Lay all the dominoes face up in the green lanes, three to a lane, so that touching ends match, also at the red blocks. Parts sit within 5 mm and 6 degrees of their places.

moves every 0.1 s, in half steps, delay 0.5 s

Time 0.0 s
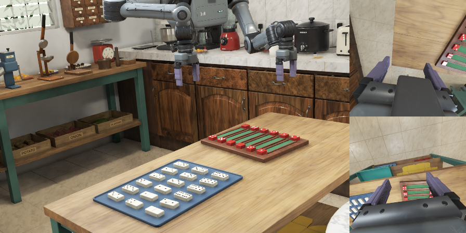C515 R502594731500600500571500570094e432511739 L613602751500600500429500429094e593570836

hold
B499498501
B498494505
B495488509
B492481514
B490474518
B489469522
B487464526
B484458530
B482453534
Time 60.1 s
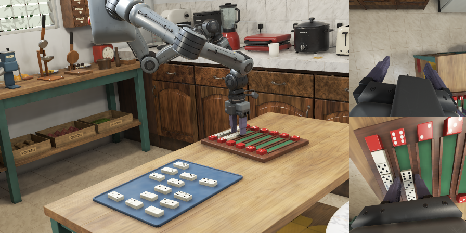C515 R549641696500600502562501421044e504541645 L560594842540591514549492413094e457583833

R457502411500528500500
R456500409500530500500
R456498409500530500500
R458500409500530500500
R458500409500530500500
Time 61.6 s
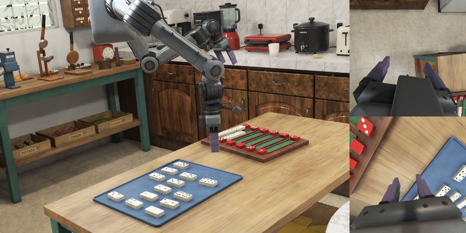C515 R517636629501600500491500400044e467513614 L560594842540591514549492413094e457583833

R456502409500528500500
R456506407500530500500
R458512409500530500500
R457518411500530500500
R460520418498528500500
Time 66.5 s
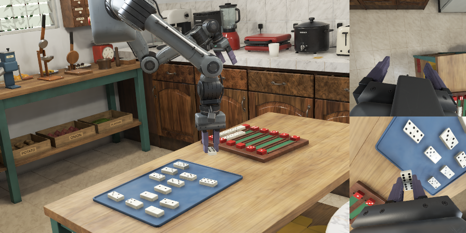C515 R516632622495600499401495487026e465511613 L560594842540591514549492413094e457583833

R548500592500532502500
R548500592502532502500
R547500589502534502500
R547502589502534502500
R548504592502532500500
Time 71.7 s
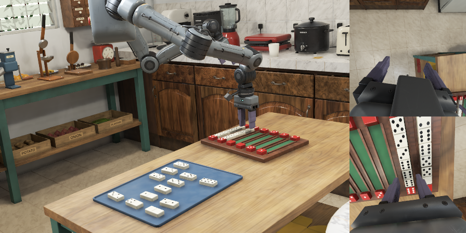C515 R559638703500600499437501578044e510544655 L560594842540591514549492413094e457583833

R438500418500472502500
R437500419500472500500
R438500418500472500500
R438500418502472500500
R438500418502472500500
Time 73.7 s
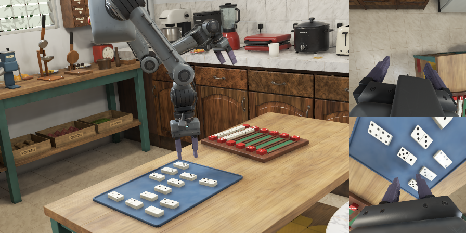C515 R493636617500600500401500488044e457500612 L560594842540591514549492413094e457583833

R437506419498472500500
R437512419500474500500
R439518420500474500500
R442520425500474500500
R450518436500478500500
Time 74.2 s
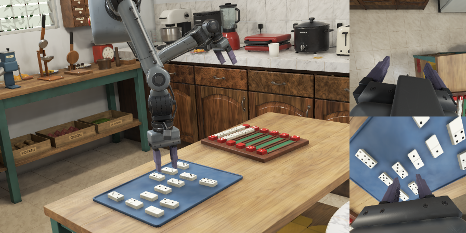C515 R475636594500600500408500462044e454495612 L560594842540591514549492413094e457583833

R463514451498484500500
R472512466498488500500
R484508478
R494504491500498500500
R499502496
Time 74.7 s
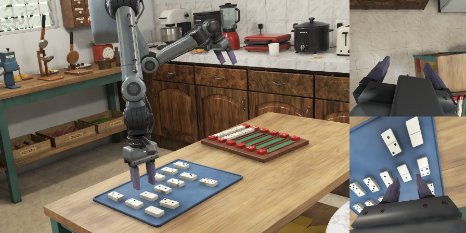C515 R458640572500600500421500439044e456503611 L560594842540591514549492413094e457583833

hold
hold
hold
R500500500
hold
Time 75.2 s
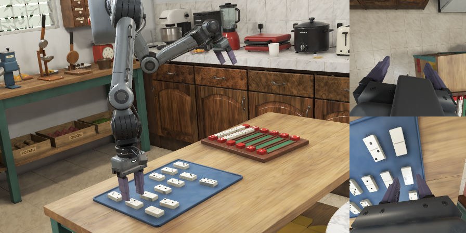C515 R451643563500600500427500431044e457511612 L560594842540591514549492413094e457583833

hold
R500512500500498500500
R502524498
R502524500
R500518500500500500460
R500512498500500500460
R500506500500500500460
hold
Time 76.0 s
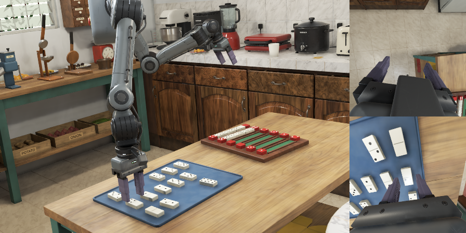C515 R451644563500600500428500431044e457513612 L560594842540591514549492413094e457583833

R500500500500500500471
hold
R500500500
hold
hold
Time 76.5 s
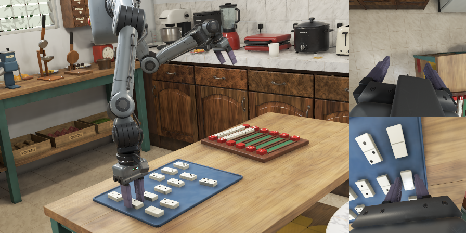C515 R452648563500600500428500431029e458518612 L560594842540591514549492413094e457583833

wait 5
R500480500
R502462502
R511458508498504500500
R523466525500512500500
R537474547500520502500
R550478562500524502500
R562480574500530502500
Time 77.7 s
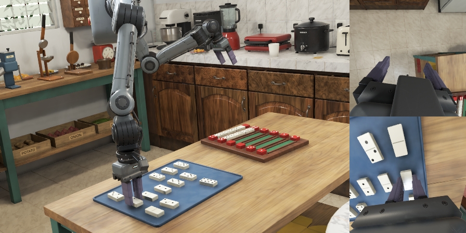C515 R452644563500600500428500431026e457513612 L560594842540591514549492413094e457583833

R567480581500534502500
R568480584500534502500e485472501
R569482582502534502500e485482501
R569488582502536502500
R568494584500536502500
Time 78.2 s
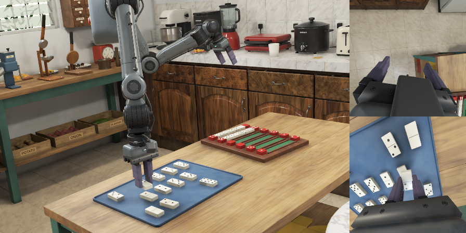C515 R461637575499600499417499444026e455500611 L560594842540591514549492413094e457583833

R568496586500534502500
R568500584500534502500
R569502582500534502500
R568502584502534502500
R568500584502536502500
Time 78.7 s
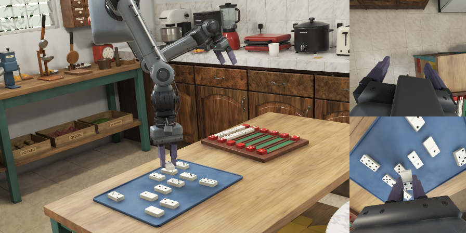C515 R480632598497600499403497475026e453494612 L560594842540591514549492413094e457583833

R568500584500536502500
R569500582500536502500
R569500582502534502500
R568500584502534502500
R568502584502536502500
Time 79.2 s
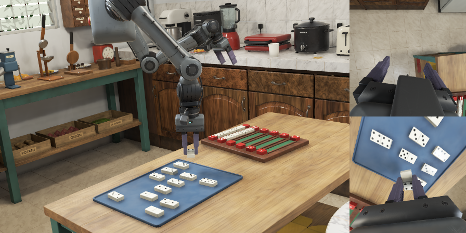C515 R499632621495600500400495507026e458502612 L560594842540591514549492413094e457583833

R568504584502536502500e561550531
R569506582502534502500
R569510582500534500500
R567516581500534500500
R562518576502532500500
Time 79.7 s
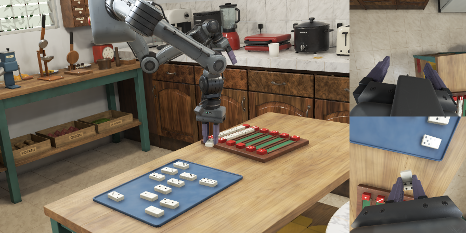C515 R519632644493600503409493540026e470516615 L560594842540591514549492413094e457583833

R556518567502528500500
R541514549500522500500
R528510534500514500500
R516506520500508500500
R509504508500504500500
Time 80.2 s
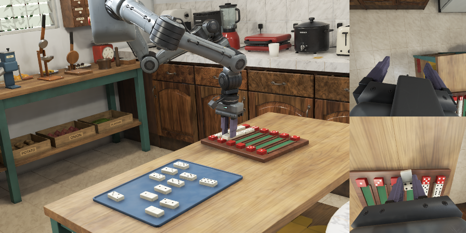C515 R537635667493600506427491568026e487530626 L560594842540591514549492413094e457583833

R504502503
hold
hold
hold
hold
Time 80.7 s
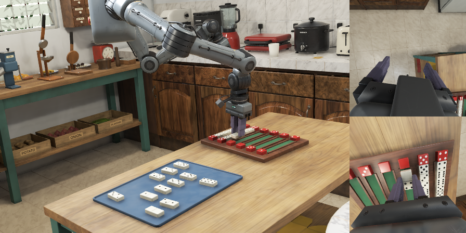C515 R546638678494600507439491578026e496538635 L560594842540591514549492413094e457583833

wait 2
R500512500502500502500
R500522500
R498522500
R496516497
R499508496
R501504494498500500500
R501504496491502494500
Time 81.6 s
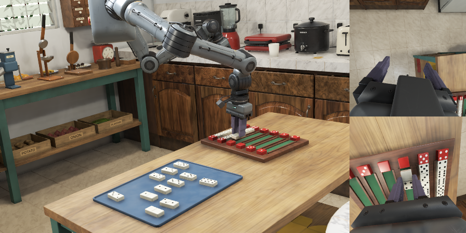C515 R547639678493599508439490578026e496539636 L560594842540591514549492413094e457583833

R498504500484502487500
R498504500488500489500
hold
hold
R500502500500500500510
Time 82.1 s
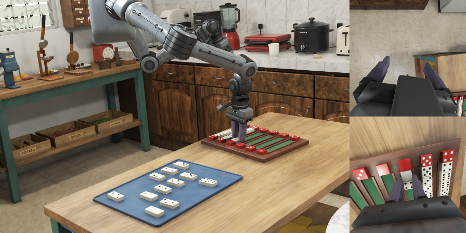C515 R546643677493599508439490578026e496540637 L560594842540591514549492413094e457583833

R500502500500500500508
hold
hold
hold
R500500500
R500496500500500500510
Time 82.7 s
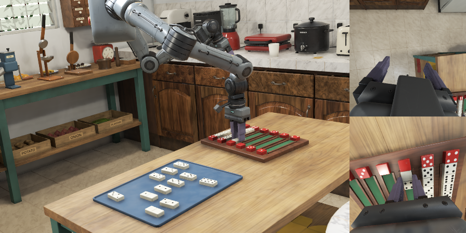C515 R546644677499600500439500579026e496540637 L560594842540591514549492413094e457583833

R500480500
R500464498
R495462485500506500500
R487470473500512500500
R479482455500520502500
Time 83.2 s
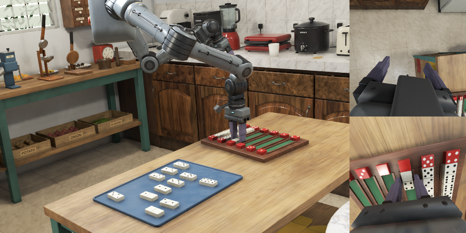C515 R546644677499600500439500579034e495541637 L560594842540591514549492413094e457583833

R474494439502526500500
R470500426500532500500
R466500419500536500500
R466500419500536500500
R464500417500536500500
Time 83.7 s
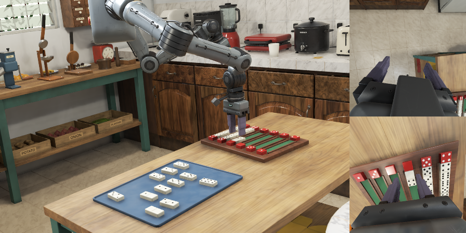C515 R544636673500600500444500583044e493536632 L560594842540591514549492413094e457583833

R464500417500538500500
R464500417500538500500
R466500417500536498500
R466500417500536498500
R464500417500536500500
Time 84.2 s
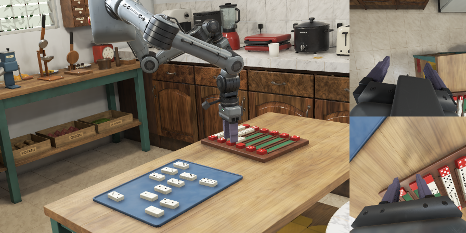C515 R535635652499600500473500596044e482529622 L560594842540591514549492413094e457583833

R464500417500536500500
R466506417500536500500
R464512417500538500500
R464516417500538500500
R466518417500536500500
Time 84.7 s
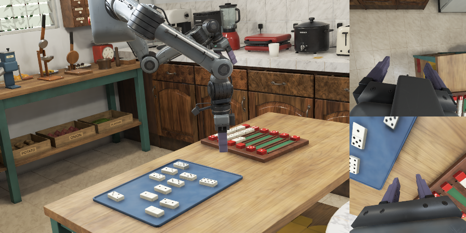C515 R525635628500600500509500600044e471519616 L560594842540591514549492413094e457583833

R468518426500532500500
R472518437498528500500
R480514451498522500500
R485510464500516500500
R490506478500510500500
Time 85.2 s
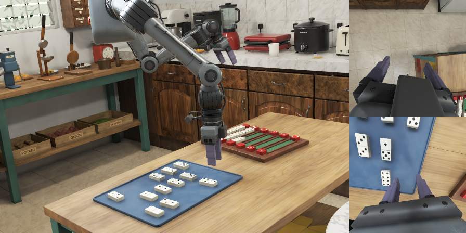C515 R515639603500600500547500588044e466514613 L560594842540591514549492413094e457583833

R496504491
hold
R500502498
hold
hold
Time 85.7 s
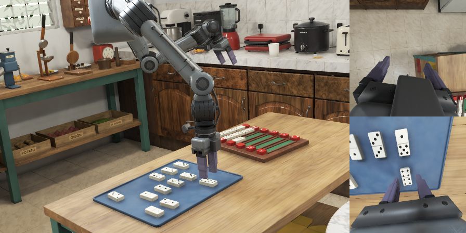C515 R510642591500600500563500578044e465515614 L560594842540591514549492413094e457583833

hold
hold
hold
R500500502
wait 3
R502512502
R502524502
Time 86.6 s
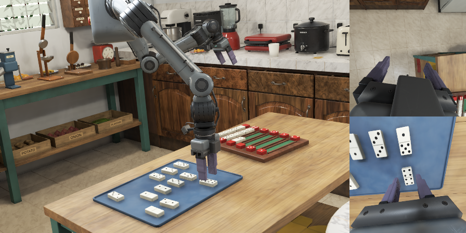C515 R509643590500600500563500578044e466516614 L560594842540591514549492413094e457583833

R499524504
R500518500500500500460
R500512498500500500460
R500506502500500500460
R500500500
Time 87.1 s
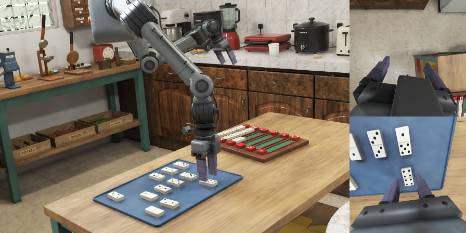C515 R509644590500600500563500578044e466517614 L560594842540591514549492413094e457583833

hold
R500500498500500500467
R500500500
hold
hold
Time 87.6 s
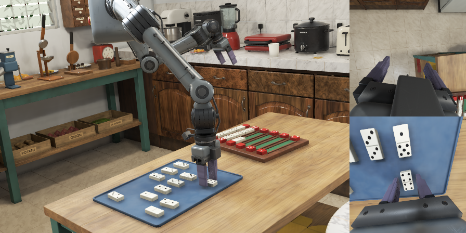C515 R509648591500600500563500578040e467521615 L560594842540591514549492413094e457583833

R500480500
R502462502
R508458512500494500500
R514468530502488500500
R524474552502480498500
R533478568502472498500
R541480580502468500500
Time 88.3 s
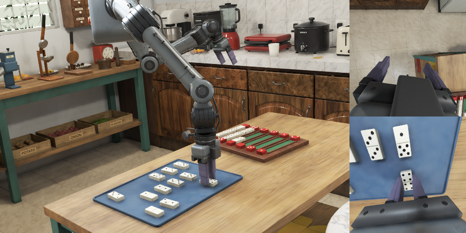C515 R509645591500600500563500578026e466517614 L560594842540591514549492413094e457583833

R545480589502466500500
R544480591502464498500
R544482591504462499500
R546488591504462501500
R546494593504464501500e534532515
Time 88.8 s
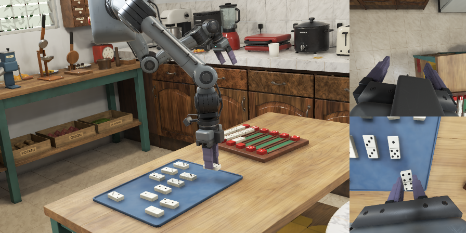C515 R515637601501600501551499586026e465512613 L560594842540591514549492413094e457583833

R546498593504464499500e541530519
R546500591502464498500
R545502589502464500500
R546502591504464501500
R546502591504464501500
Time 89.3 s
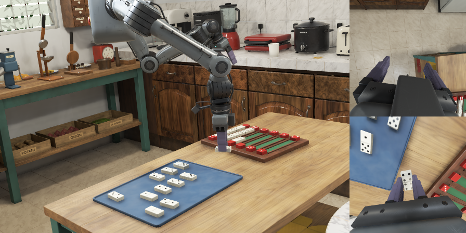C515 R527633626500600504518496598026e469517615 L560594842540591514549492413094e457583833

R544506591502464502500
R544512591502464502500
R545518589502464500500
R542518582502466500500
R536516573502472500500
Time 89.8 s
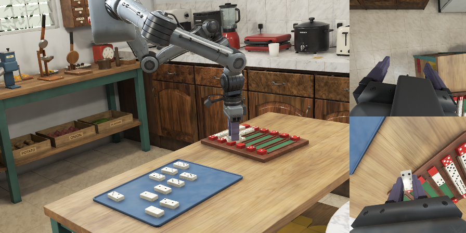C515 R541633654498600507479493598026e485529624 L560594842540591514549492413094e457583833

R527512555502478500500
R519510539502484500500
R512506521500492500500
R506504509500496500500
R502502502
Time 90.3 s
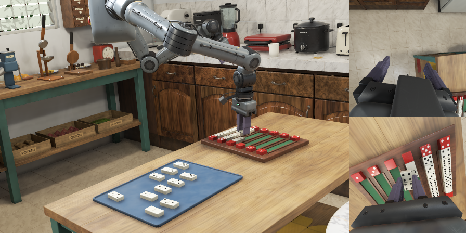C515 R552636677495600508450491586026e498538637 L560594842540591514549492413094e457583833

hold
hold
hold
R498502500
hold
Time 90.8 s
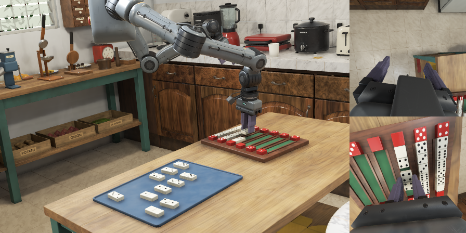C515 R557638686493599508439490579026e505541646 L560594842540591514549492413094e457583833

R500500500
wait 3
R500512500e504498503
R500524498
R498522498500498500500
R498516498
R501510494
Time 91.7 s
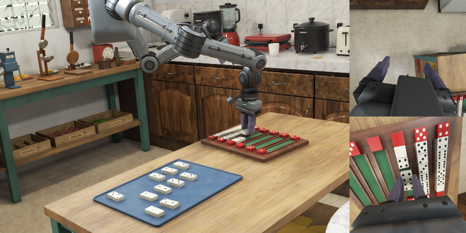C515 R557639686493599508439489579026e504541646 L560594842540591514549492413094e457583833

R502504492498500498500
R499502496489500492500
R498504498482500486500
hold
R500500500496500497500
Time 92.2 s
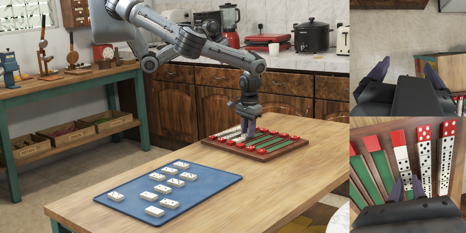C515 R557643686493599508439489578026e505542647 L560594842540591514549492413094e457583833

hold
hold
R500500498500500500510
R500500498500500500508
hold
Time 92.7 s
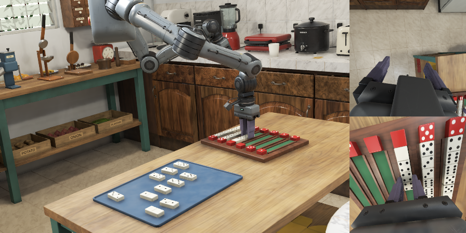C515 R557644685500600500438500579026e504542646 L560594842540591514549492413094e457583833

hold
R500498500500500500508
R500482502
R498464500
R491460492500494500500
R479468481500488502500
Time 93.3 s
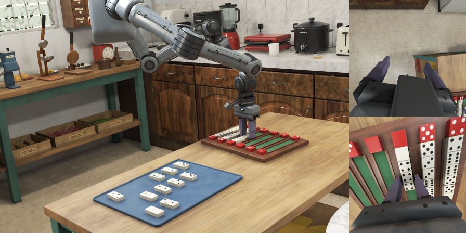C515 R557644685500600499439500579036e504542646 L560594842540591514549492413094e457583833

R463484472500482502500
R451494461500474500500
R443500451500468500500
R439500449500466500500
R436502446500466500500
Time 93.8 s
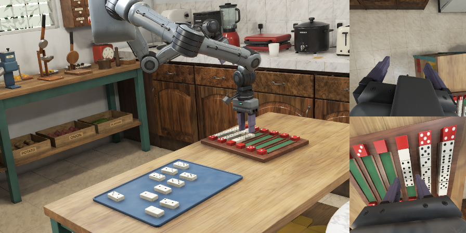C515 R555637684500600499436501577044e503540643 L560594842540591514549492413094e457583833

R434502445500466500500
R436500446500464500500
R435500448500464500500
R435500448500466500500
R436500446500466502500
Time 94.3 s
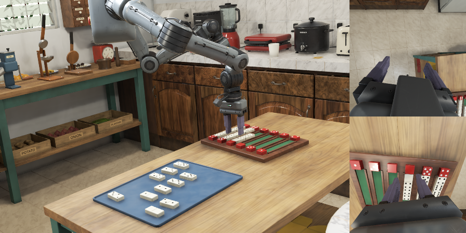C515 R541636672500600499417501556044e492534631 L560594842540591514549492413094e457583833

R436500446502464502500
R436500446502464500500
R436500446500466500500
R438500446500466500500
R438500446500464500500
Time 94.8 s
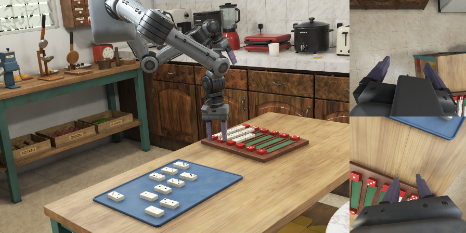C515 R521636655500600499403500522044e475522618 L560594842540591514549492413094e457583833

R436500446500464500500
R435500448500464500500
R435500448500464500500
R436506446500466500500e470470496
R436514446500466500500
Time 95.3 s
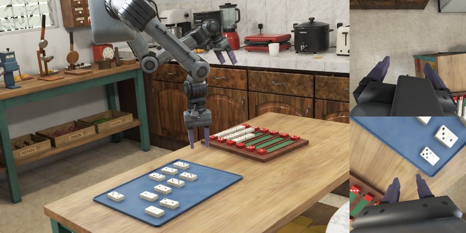C515 R505636642500600499400500492044e465512613 L560594842540591514549492413094e457583833

R438516446500464500500
R436516446500464500500
R441516451500468500500
R449516459500472500500
R462512468500478500500
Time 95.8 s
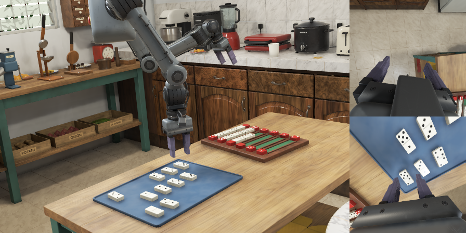C515 R487637627500600499409500459044e456501611 L560594842540591514549492413094e457582832

R472508478500486500500
R484506487500492500500
R493504494500496500500
hold
R500502500
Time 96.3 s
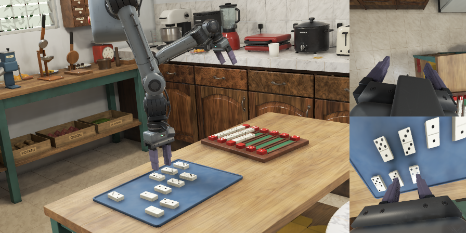C515 R470641613500600500427500432044e454498611 L560594842540591514549492413094e457582832

R500502500
hold
hold
R500512500500498500500
R498526498
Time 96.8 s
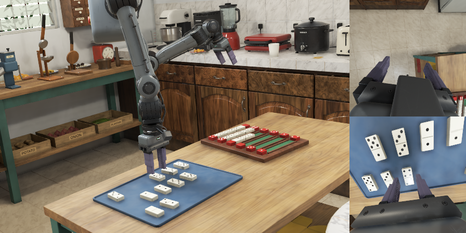C515 R468642611500600500429500429044e454498611 L560594842540591514549492413094e457582832

R498526500
R500518500500500500460
R500510498500500500460
R500504500500500500460
R500502500
hold
